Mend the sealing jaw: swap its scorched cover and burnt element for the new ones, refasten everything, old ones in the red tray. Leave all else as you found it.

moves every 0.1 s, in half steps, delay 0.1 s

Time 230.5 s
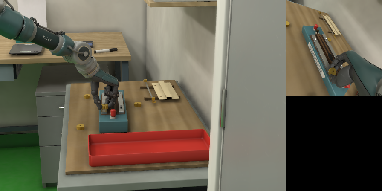C519 R467633623499600500576501565017t514530624i524562625m506562625r490543556l478542551e394544562

R497500502500446500500t502511497i498493498m500494498
R498500504500434500500m500495498
R496500505500418500500t501512497i498492498m500494498e528540520
R495500503502406499500t502515495i499490497m500493497
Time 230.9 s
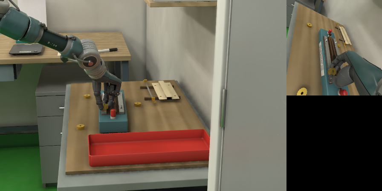C519 R467633623499600500544501590017t515530624i524563625m506561625r490543556l478542551e398546564

R495500503502396499500
R495500503500390500500i499491497
R495500503498388501500
R494500502498388501500e574522559
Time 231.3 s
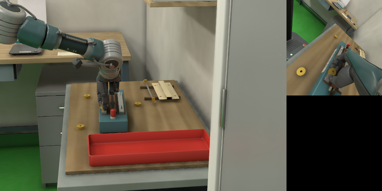C519 R467633623500600501472499596017t515529624i524561625m505561624r490543556l478542551e408555571

R494500502498388501500
R494498502498388501500t501510498i499496499m500497499e566500557
R496498501499388498500t500502500i500499500m500499500
R496498501499404498500t499500500i500501500m500502500
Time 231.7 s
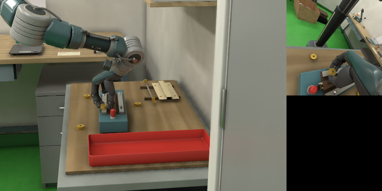C519 R467633623499600501411499546017t515528624i524561625m505560624r490543556l478542551e422557583

R496500501497446499500t499499500i500502500m500502500
R498500501497482499500t499499499i500503500m500503500
Rt499499499i500503500m500503500
Rt499497499i500506500m500506500r500498502l500499502
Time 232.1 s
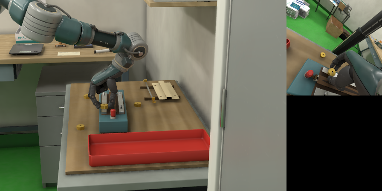C519 R466633623499600501400499504023t515525624i524563625m505562624r490543556l478542551e427557588

Rm501506501r500499504l500499503
R498498501500516500500t500499500m501505501r500497504l501498506
R498500501500558500500t500501501r500499506l500499504e482498480
R497500499500594500500r500499503
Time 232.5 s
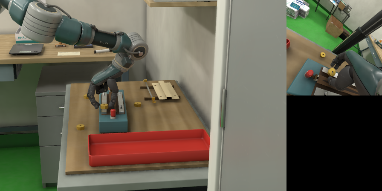C519 R467632623500600501400500508031t515523624i524569625m506568625r490541559l478541554e427557587

R497498499500610500500r500500502l500500502
R498500501500612500500i499501500r500500502
R499500503500612500500t501500500e435484445
R499498503500612500500r500500502l501500501
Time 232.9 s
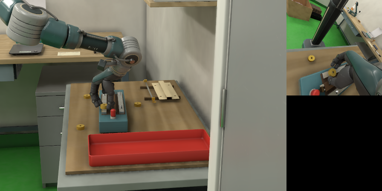C519 R467633623500600500431500572031t514524624i524569625m506569625r490540563l478540557e417557578

R498498501500614500500r500500502
R498498501500610500500l500500501
R497498502501600497500l500499501
R499498503501590497500
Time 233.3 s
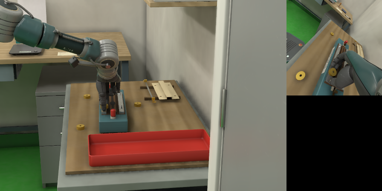C519 R467633623498600500504500600031t515524624i523570625m506569625r490540566l479540558e403551568

R498498501499578498500
R499498503499564498500
R498498504502556499500
R498498504502554499500
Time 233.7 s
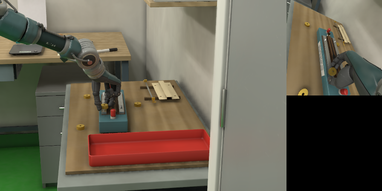C519 R467633623499600499558501582031t515524624i523570625m506569625r490540566l479539559e395546563

R495498503500552500500
R495498503500552500500
R498498501500556500500
R499500503500564500500
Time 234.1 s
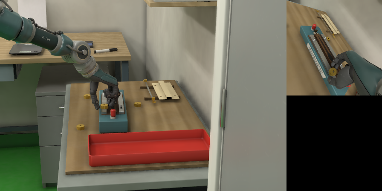C519 R466633624499600500584501554031t515524624i523570625m506569625r490540566l479539559e392545562

R501500502499572498500
R501498502499586498500
R500498500500600500500t500503500i500499500m500498500
R498498501500608500500t500505500i500496500m500495500
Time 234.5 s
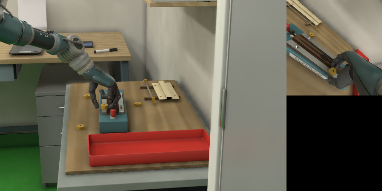C519 R467633623499600500600501505031t515524624i523570625m506569625r490540566l479539559e393551564

R498498501499610498500t500505500
R498500501498612501500t500505500i500496500m500495500e551578560
R498500501498612501500t500500499i500496500m500495500
R499500503498612501500m500495500
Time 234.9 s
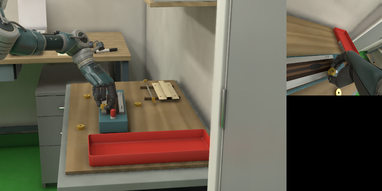C519 R467632623500600501573501432023t515528625i523566625m506564625r490540566l479539559e401567573

R497500502499606503500i500496500m500495500e546556570
R495500503499570503500t500499500i500496500m500501500
R498498504498528501500i500496500m500501499
Rt501505499i500499499m500495498
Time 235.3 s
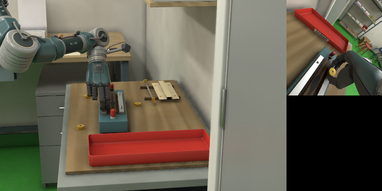C519 R467632623500600501513501401021t514526624i524562625m506562626r490540566l479539559e410578586

Rt501511498i499496498m500492497r500500497l500501498
R498500504501500502500l501500497
Rt501511498i499495499r500500497l501501497
R499500503500480500500m499493498r500500497l501501498
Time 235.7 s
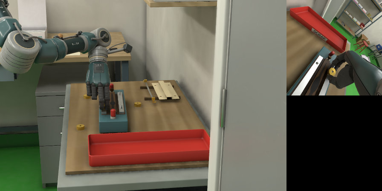C519 R467632623499600500510500401019t515528624i524562625m507561625r490540564l479540558e410579587

R499500503500438500500r500500497l500500498
R499498503500404500500t501511497i499494498m499492497r500500497l500500498
R499500503502390499500t501513496i499493497m500491496r500500497l500500498e456426426
R499500503502388499500l500501498
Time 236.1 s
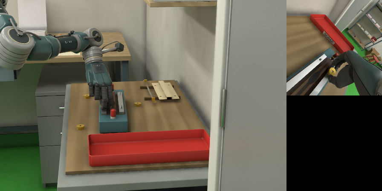C519 R467632623499600500547501412018t515528624i523562625m506560625r490540560l479540555e406573580

R499498506502388499500t500514496i499493498r500501498l500501498
R497498507502390499500m499493497r500501498l500501498
R497498507502390499500
R496500508502398499500t499515496i499492498r499501499l500501499
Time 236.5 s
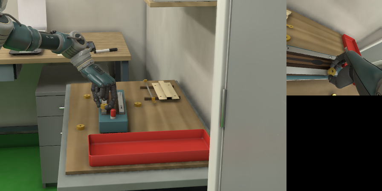C519 R467633623499600500596501473018t516528624i523562625m506559625r490541558l478541552e396557567

R494500506502410499500
R494500506503424501500
R496500505503438501500t500513496m500491496r500502499
R496500505503446501500
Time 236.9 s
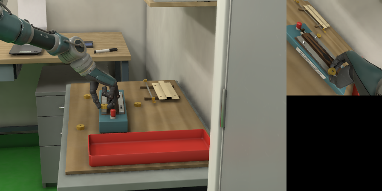C519 R467632623499600500592501539017t514529624i524562625m505561625r490542557l478542551e392547562

R496500505500448500500e516484502
R496500505500450500500
R495500503501448502500
R495500503501446502500
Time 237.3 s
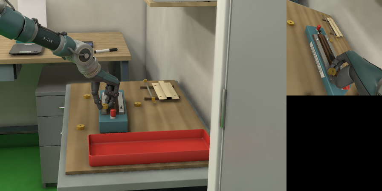C519 R467632623500600500571500571017t514529624i524562625m506560625r490543556l478542551e394544562

R495500503498438501500
R493500504500424500500
R493500504501412502500e545526525
R493500504501400502500
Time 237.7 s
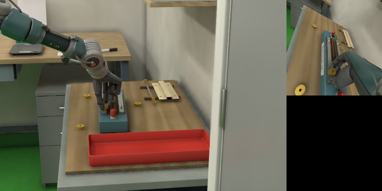C519 R467633623500600500533500594017t514529624i524562625m506560625r490543556l478542551e399547565

R494500502498392501500
R494500502500388500500
R494500502500386500500e577522559
R496500501498388501500
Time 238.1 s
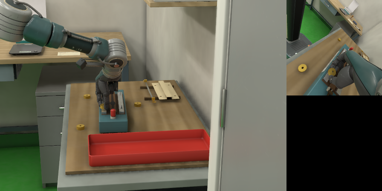C519 R467633623500600501459499591017t513528624i524561625m506560625r490543556l478542551e412554573

R496500501497388499500t502516496i499494498m500493497
R497498499497388499500
R497498499498396501500e547498546
R497498499498434501500
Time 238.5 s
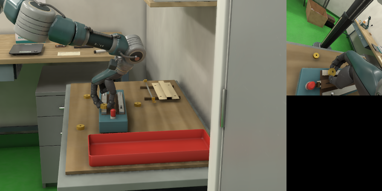C519 R467633623500600501405500532018t513528624i523560625m506559625r490543556l478542551e425556584

hold
hold
hold
R498492501t502514496i499495498m500494498
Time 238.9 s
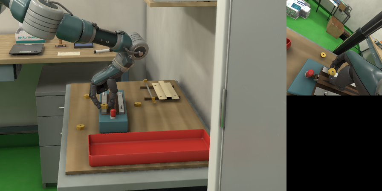C519 R467632623499600501400499503018t513528624i524561625m506559625r490543556l478542551e428555588

R498486501t502512497i499496498
R498478501t502511497m500495498
R498476501t501510498i499496499
R499482503
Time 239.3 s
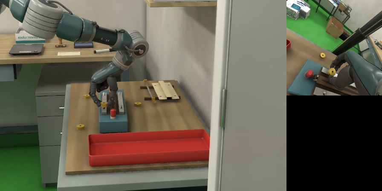C519 R467630623499600500400499504018t514528624i523561625m506560625r490543556l478542551e428554587

R498492504t500509498
hold
hold
R495496492500516500500
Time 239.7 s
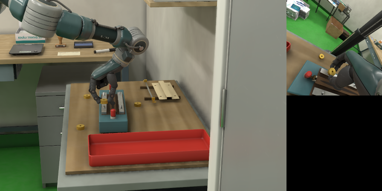C519 R467628623499600500400499504018t515528624i523562625m506560625r490543556l478542551e428553587

R488492482500538500500t499508498
R478498467499562498500i500496499
R473506458499580498500
R472512454500590500500e434488443
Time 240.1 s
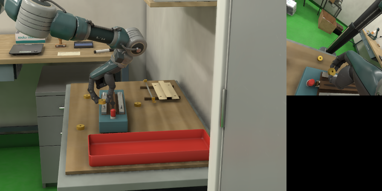C519 R465628619500600500404500529018t514528624i523562625m506560625r490543556l478542551e423553581

R474516453500592500500e431482445
R472520454499592498500e424480447
R472522454499592498500e419474450
R471528452499592498500
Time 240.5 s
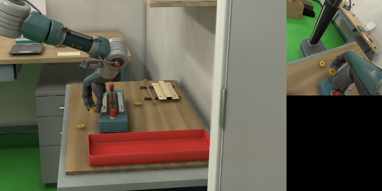C519 R459631609499600499442500582018t514528624i524561625m506560625r490543556l478542551e407549569

R471534452499592498500
R472538454499588498500
R475536459498582497500
R480532470498562497500
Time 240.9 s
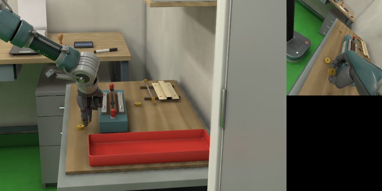C519 R454638599499600499506502600018t514528624i524561625m506560625r490543556l478542551e392543561

R485526481501540497500
R492526491501520497500
R496524498
R497514502
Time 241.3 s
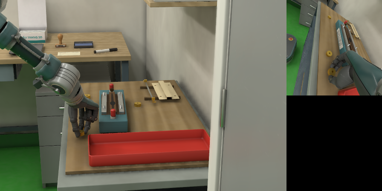C519 R451645594500600498539502592018t514528624i524561625m506560625r490543556l478542551e386540560

Rt500506499i499497499m500497499
Rt500502500i500499500m500499500
R499500503t500499500i500501500m500501500
Ri500502500m500501500
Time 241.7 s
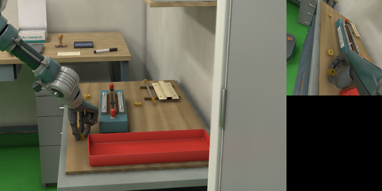C519 R451646594500600498539502592019t514527624i524561625m506560625r490543556l478542551e387541560

Rt500499500i500503500m500502500
Rt500498500i500504501m500503500
Rt501495500i500509501m500508500r500499501l500499501
Rt501494500i500511501m500510500r500500503l500500503
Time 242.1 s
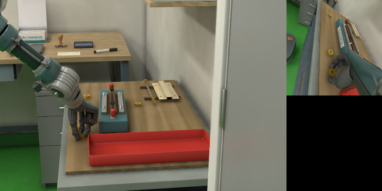C519 R451646594500600498539502592022t514525624i524562625m506562625r490543556l478542551e387541560

Rt501498500i500512500r500498506l500499504
Rt501501500i500510500r500499503l501498506
Rr500497504
Rm501500500r500498504l500500502
